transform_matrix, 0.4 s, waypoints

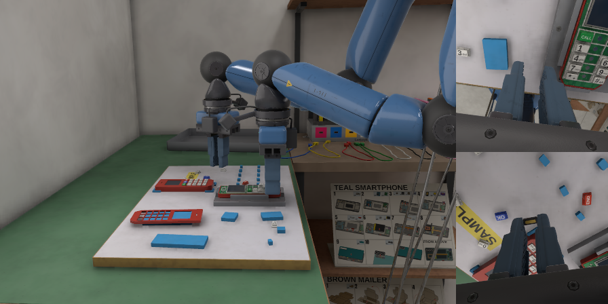R 517 -162 68, 0 -1 -100, -91 42 -1, 14. L 387 28 67, 0 0 -100, 1 -100 0, 20. Base. Camera 385 833 322, 11 -97 -22, -99 -10 -3
right matrix: -0.423 -0.906 0.003 0.517 -0.906 0.423 -0.007 -0.162 0.005 -0.005 -1.000 0.068; gripper: 0.014
left matrix: 1.000 0.013 0.002 0.387 0.013 -1.000 -0.004 0.028 0.002 0.004 -1.000 0.067; gripper: 0.020
base: 0.000 0.000 0.000

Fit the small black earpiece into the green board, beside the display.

right matrix: -0.873 -0.488 0.003 0.507 -0.488 0.873 -0.001 -0.089 -0.003 -0.002 -1.000 0.067; gripper: 0.010
left matrix: 1.000 -0.001 0.000 0.394 -0.001 -1.000 0.004 0.106 0.000 -0.004 -1.000 0.057
